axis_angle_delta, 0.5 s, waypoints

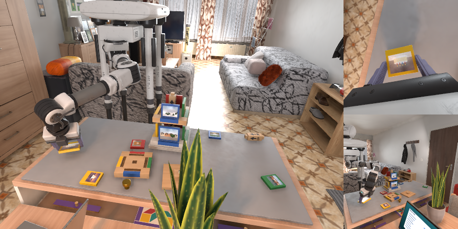R 788 16 72, -42 -16 -89, -43 90 4, 75. Base. Camera 1380 516 568, -88 -14 -46, -18 98 3

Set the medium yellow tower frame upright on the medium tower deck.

position: -4.5 10.4 5.9; rotation: 0.71 -0.63 0.31 32.0; gripper: 6.5
base: 0.0 0.0 0.0
